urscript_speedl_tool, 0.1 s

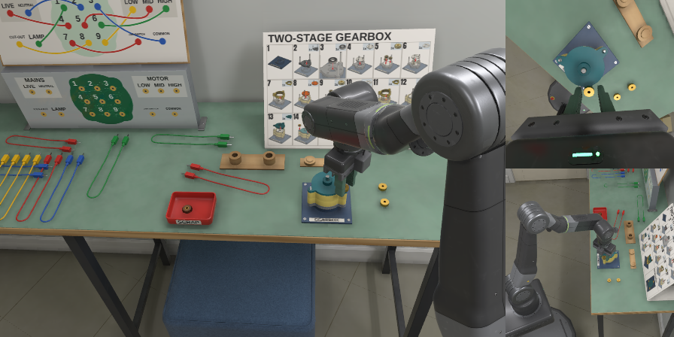R 145 772 687, 0 100 -1, 67 1 74, 30. Base. Camera 861, -6 71 70, 100 8 0

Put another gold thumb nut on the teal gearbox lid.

speedl(in_tool([0.001, 0.001, -0.042, -0.02, 0.07, -0.34]), a=5)
rq_move(186)
set_base([0.000, 0.000, 0.00])
